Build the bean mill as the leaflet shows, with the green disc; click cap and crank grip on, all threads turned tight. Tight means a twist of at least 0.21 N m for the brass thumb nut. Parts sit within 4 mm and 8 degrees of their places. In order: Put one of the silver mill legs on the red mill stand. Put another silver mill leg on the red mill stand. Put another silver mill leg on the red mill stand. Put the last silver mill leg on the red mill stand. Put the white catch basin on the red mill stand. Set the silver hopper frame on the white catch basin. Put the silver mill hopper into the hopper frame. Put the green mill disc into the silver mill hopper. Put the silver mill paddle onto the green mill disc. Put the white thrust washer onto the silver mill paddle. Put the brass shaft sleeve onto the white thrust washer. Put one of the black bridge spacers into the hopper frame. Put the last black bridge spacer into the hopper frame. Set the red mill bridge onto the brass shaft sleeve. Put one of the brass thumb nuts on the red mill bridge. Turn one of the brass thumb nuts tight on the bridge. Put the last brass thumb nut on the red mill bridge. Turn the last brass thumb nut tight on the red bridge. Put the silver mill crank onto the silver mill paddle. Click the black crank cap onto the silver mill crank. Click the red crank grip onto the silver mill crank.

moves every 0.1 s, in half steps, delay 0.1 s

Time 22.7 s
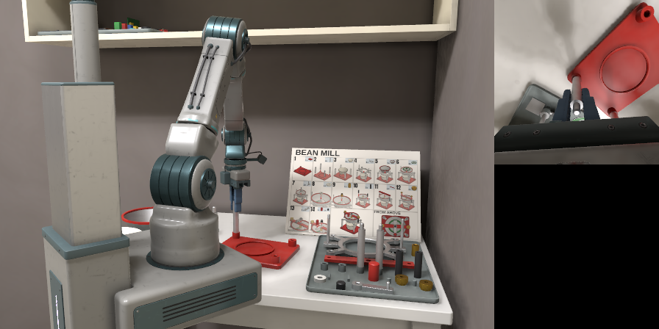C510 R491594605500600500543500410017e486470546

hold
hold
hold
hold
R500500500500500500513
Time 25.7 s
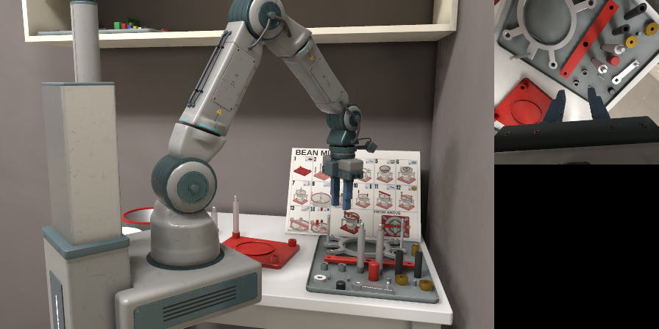C510 R561578551500600500546500411036e506463513

R538526471
R517518489
hold
hold
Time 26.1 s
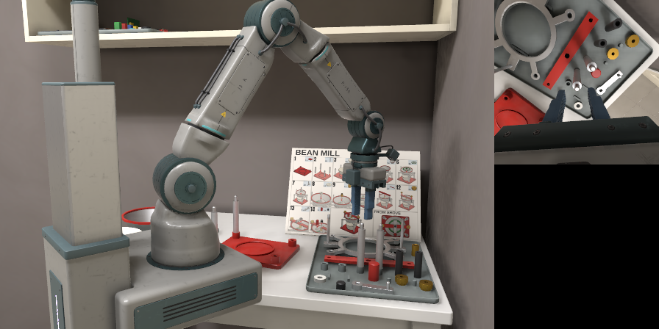C510 R573582542500600500546500411036e512466512

R500520500500498500500
R501542498
R501558498
R502558501
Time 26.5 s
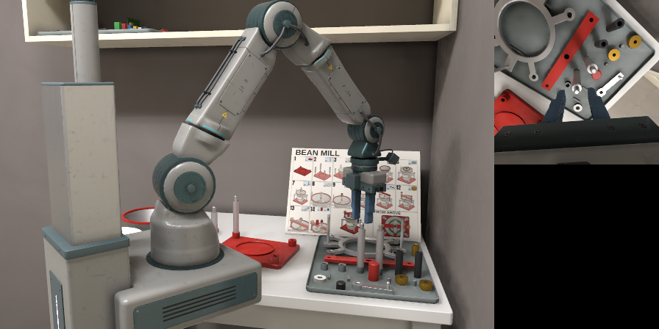C510 R573585542500600500547500411036e514467513

R500554500
R500544500
R500526500
hold
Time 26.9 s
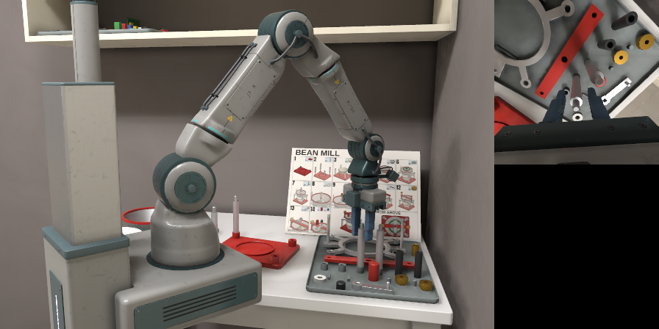C510 R573596542500600500546500411036e520472515

hold
hold
R500500500500500500464
hold
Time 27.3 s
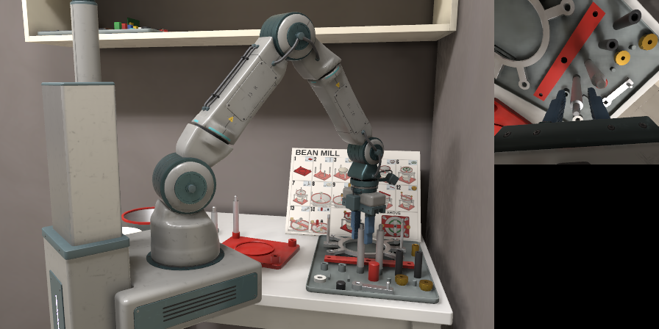C510 R573597542500600500546500411036e521472516

hold
hold
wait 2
R500478500
R495458502e477480483
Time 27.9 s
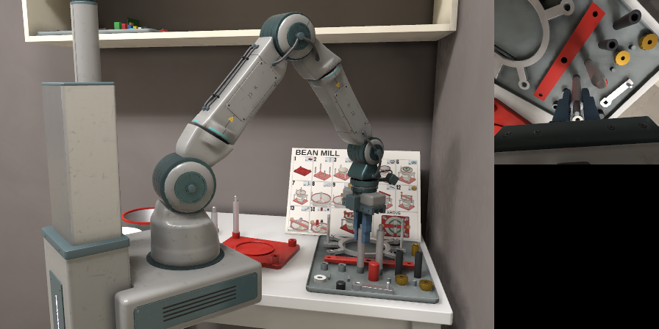C510 R573597542500600500546500411017e521472516

R469444506500498500500
R440450511500496500500
R413464519500494500500
R398480521500492500500
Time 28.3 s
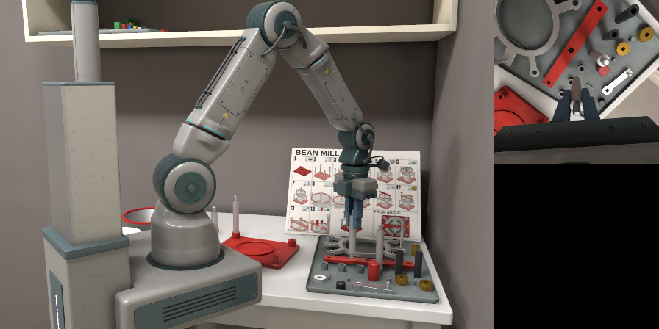C510 R565587544500600500548500412017e513467513

R393492522499492502500
R392492524499492502500
R392492524500492500500
R392492524500492500500
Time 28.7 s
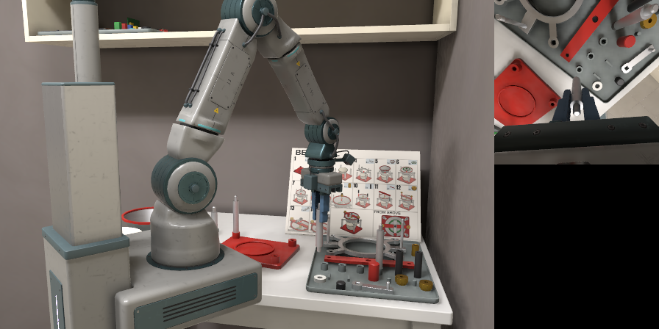C510 R544585549500600499553499415017e500460513

R393492522500492500500
R397494522499492502500
R421508517
R449522511501496503500
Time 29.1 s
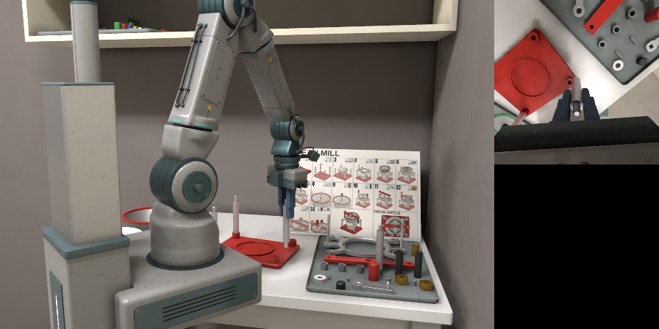C510 R523584553501600499557499418017e489456512

R477520506
R492508502
hold
hold
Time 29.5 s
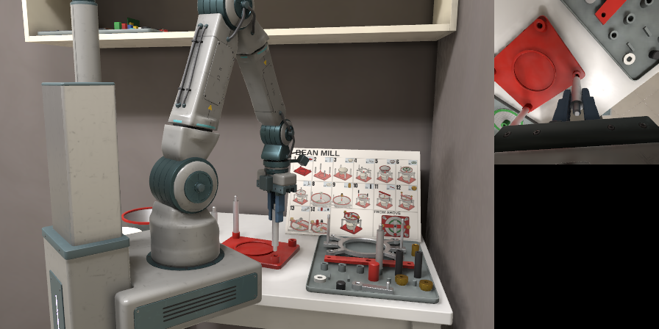C510 R518587554500600500558500419017e488456513

hold
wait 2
R500502500
R500506500
R501512498
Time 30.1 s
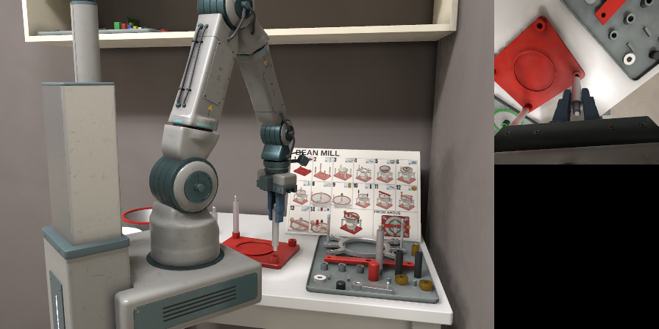C510 R518587554500600500558500419017e488457513

R501512498501500498500
R500512500
R498512499
R500512500498500499500
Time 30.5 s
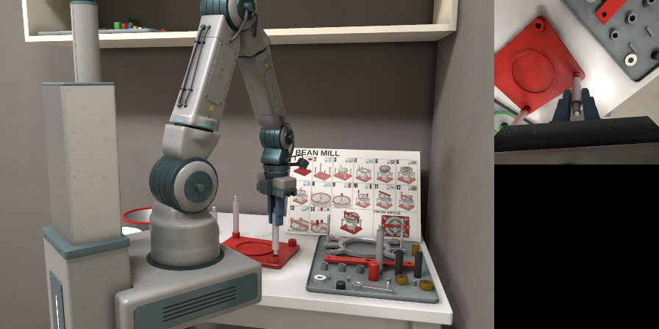C510 R518590554500600500558500419017e490457515

R501512498
R500512500
R500512500
R500512500
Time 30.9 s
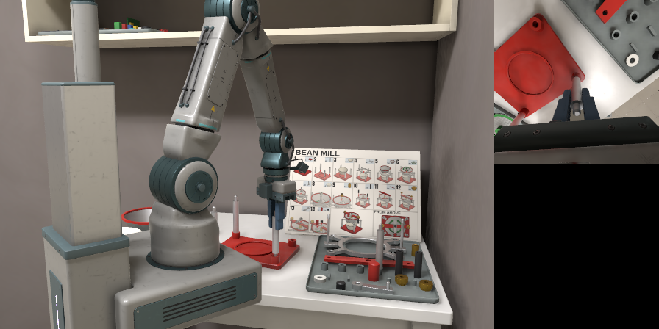C510 R519592554501600499558499419017e491458517

R500512500
R500512500
R500508500
R500500500
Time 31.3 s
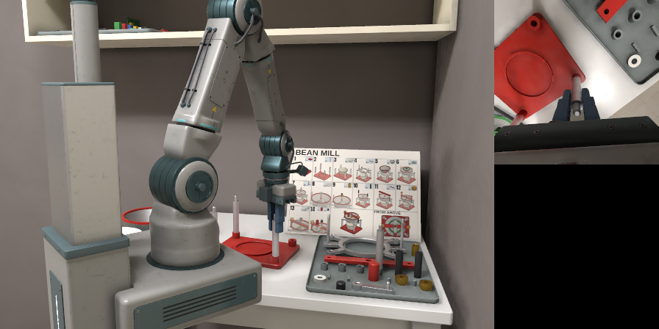C510 R519594554501600499558499419017e493459518

hold
hold
hold
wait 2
R500500500500500500513
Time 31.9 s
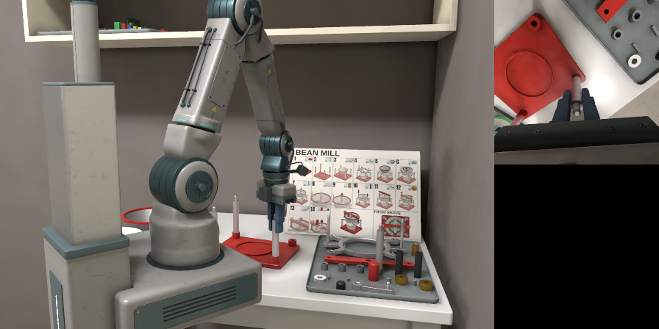C510 R518594554501600499558499419017e493459518

hold
hold
hold
R501494498
R500472500
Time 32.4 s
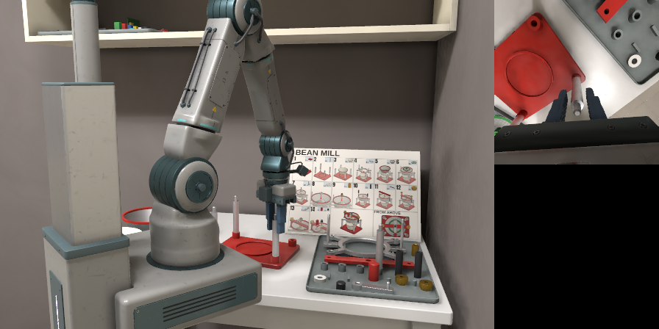C510 R518594554501600499558499419030e493459518

R500446500
R503420499
R516414495
R557438487
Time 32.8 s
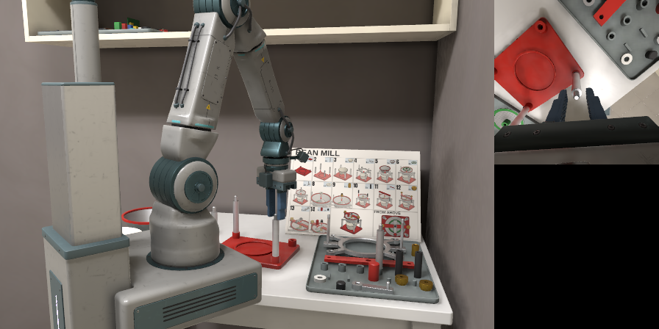C510 R519582554501600500558499419030e486456512

R594472480499498502503
R620496475
R621502474500498500503
R619502473
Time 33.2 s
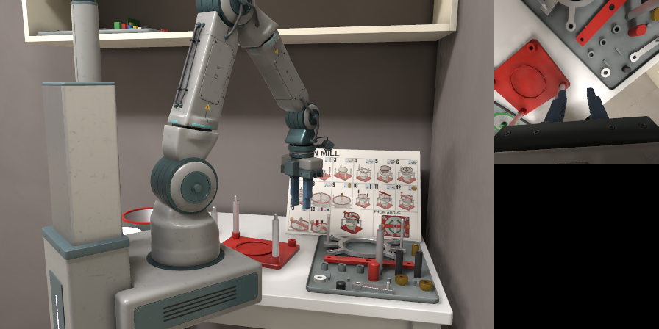C510 R538577550500600499559500419034e488456509

R621502473
R622504474500498500500
R621504474500498500503
R621504474
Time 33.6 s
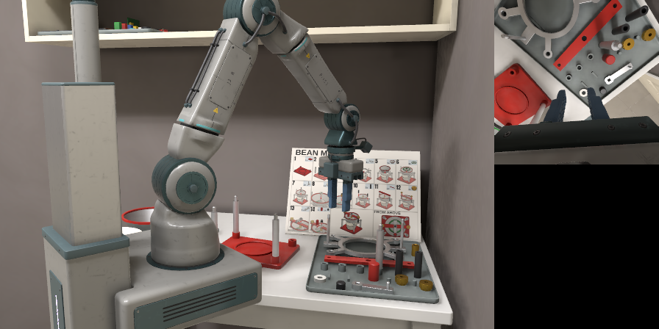C510 R558577545500600500560500420034e502460511

R613506474501498498500
R589518482
R559526486
R528520494
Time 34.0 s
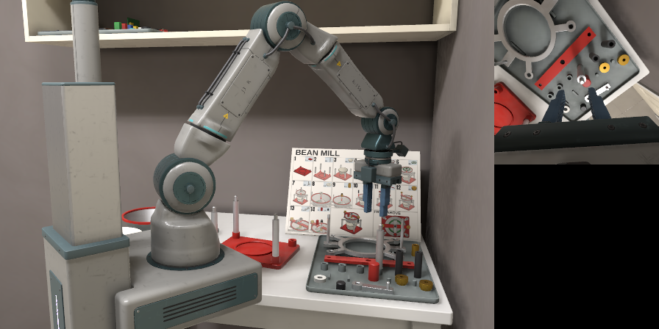C510 R582580540500600500561500421037e516468511

R510508498
hold
hold
hold
R498502499
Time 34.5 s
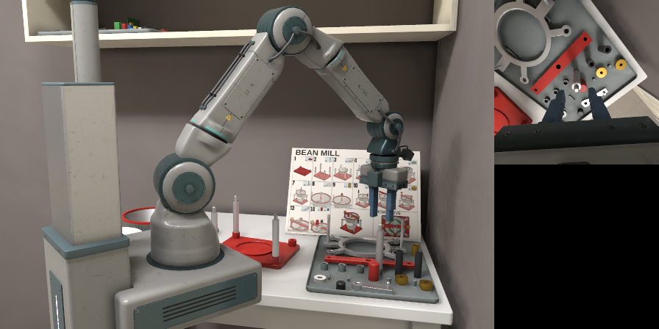C510 R584582539500600500561500421037e519470511

R498520499
R500540500
R500556500
R500558500
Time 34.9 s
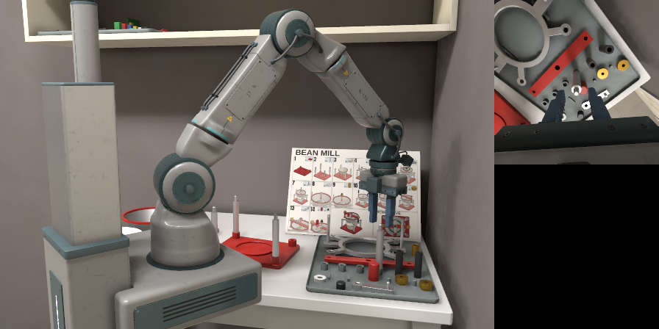C510 R584587539500600500561500421037e520471512

R500554500500500500500
R500546500
R500526500
R500510500
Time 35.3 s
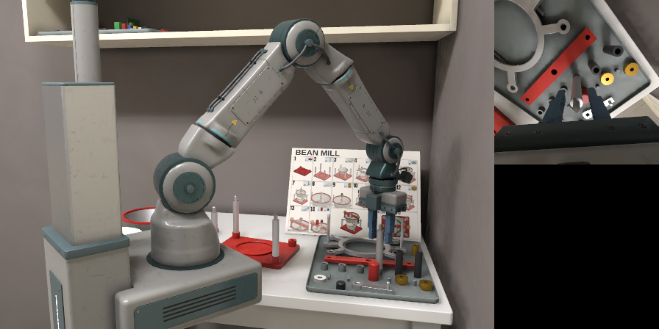C510 R584597539500600500561500421037e526476514

hold
hold
R500500500500500500463
hold
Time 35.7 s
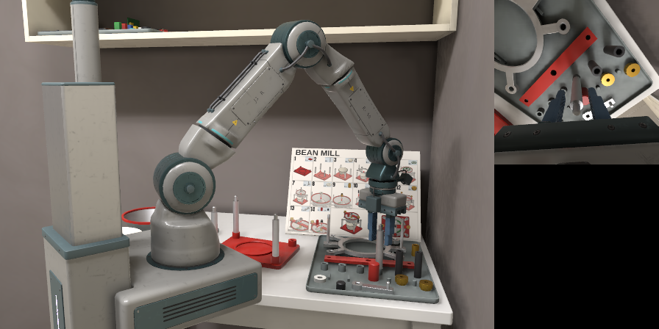C510 R584598540500600500561500421037e526476514

hold
hold
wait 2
R500478500
R495456504
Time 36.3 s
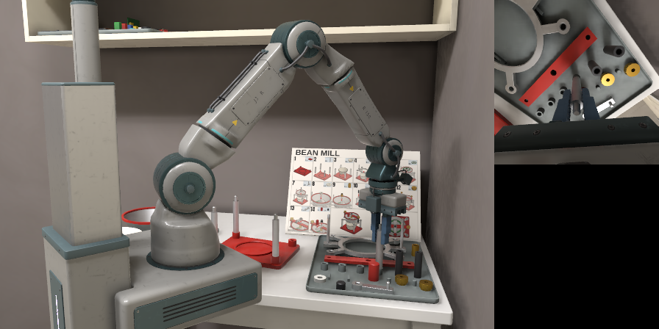C510 R584597539500600500561500421017e526476514

R474442523
R450450543
R430466563500502500500
R421482571
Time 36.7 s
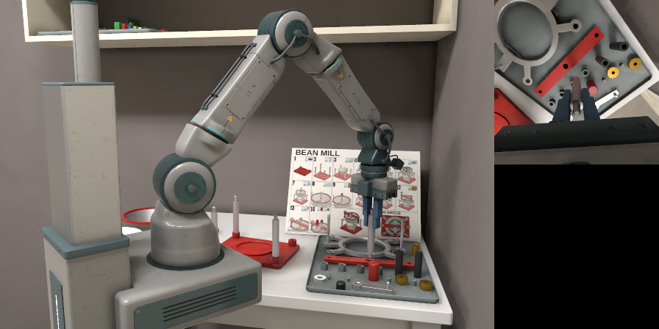C510 R579588544500600500561500421017e519471514

R417492576
R416494578499502502500
R415492575
R415492575
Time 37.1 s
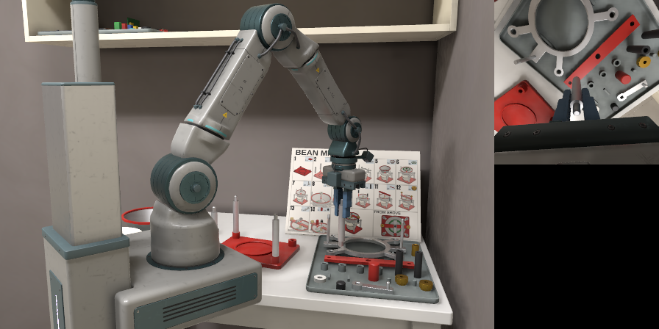C510 R561586560500600499559499420017e510467520

R415492575
R417494576500502500500
R417494576
R420494573
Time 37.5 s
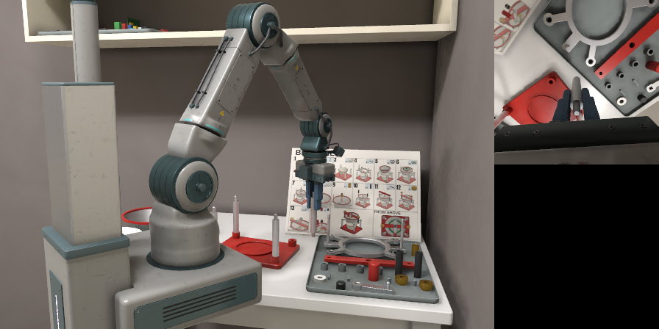C510 R544584575500600499558499419017e503465526

R438508557502502501500
R458522537
R480520516
R493508505
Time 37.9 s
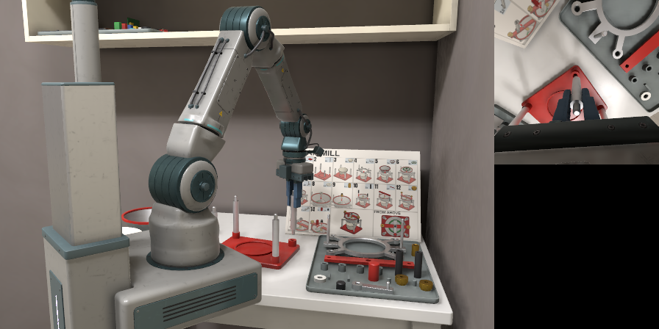C510 R533586586500600500558500418017e498466532

hold
hold
hold
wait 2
R500502500
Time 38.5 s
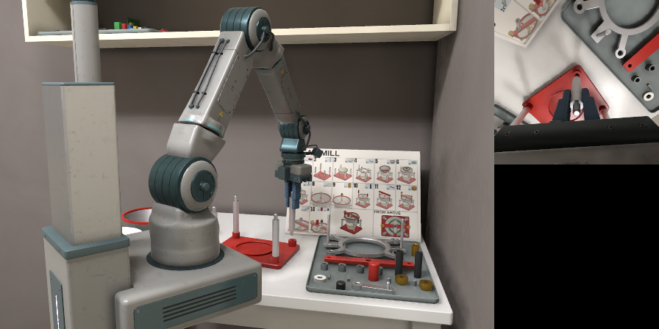C510 R533587586500600500558500418017e499467533

R500506500
R501510498
R503512499
R503512499499500497500
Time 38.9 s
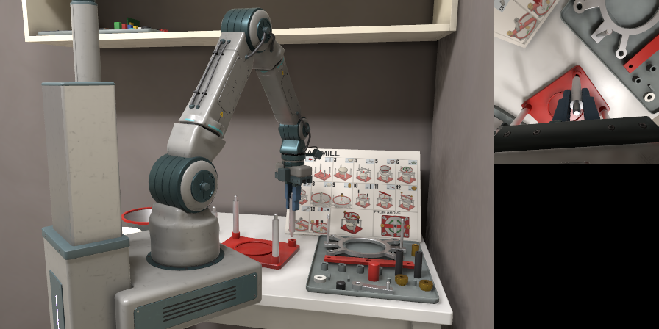C510 R533588586500600500558500418017e499467533

R501512498
R498512499
R500512500
R500512500
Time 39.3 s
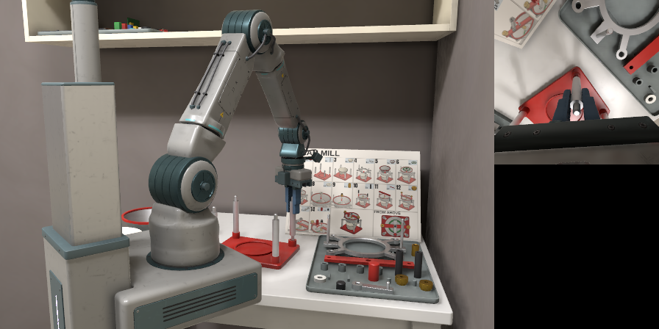C510 R533591586501600500558499418017e499468535

R500512500
R500512500
R500512500
R500512500
